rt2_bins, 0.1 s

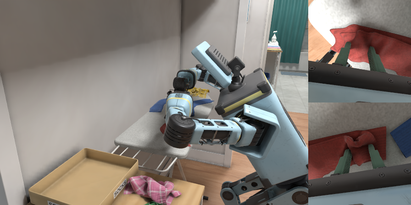R 446 -93 899, 0 1 -100, -26 -96 -1, 41. L 383 166 897, 1 -1 -100, 65 -76 1, 41. Base. Camera 162 1256 1466, 29 -90 -33, -95 -31 -1

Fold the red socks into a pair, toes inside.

0 127 127 128 126 128 128 144 127 129 128 128 128 128 144 128 128 128
